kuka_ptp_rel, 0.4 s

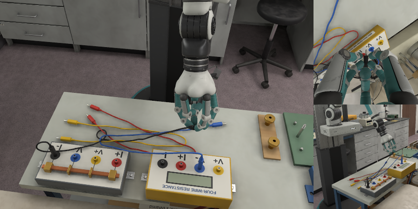R joints -23 36 117 23 0 -14, 591 228 154, 43 18 -89, 87 19 46, 23, tips 0 -26 146, 25 -8 147, 9 7 145, 12 -17 93, -9 -6 145. Torso joints 786. Base. Camera 1047 287 739, -63 -22 -75, -34 94 1

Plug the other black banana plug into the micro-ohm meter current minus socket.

PTP_REL {A1 0.34, A2 1.48, A3 3.72, A4 -2.94, A5 -16.58, A6 -7.21}
GRIP(19.3)
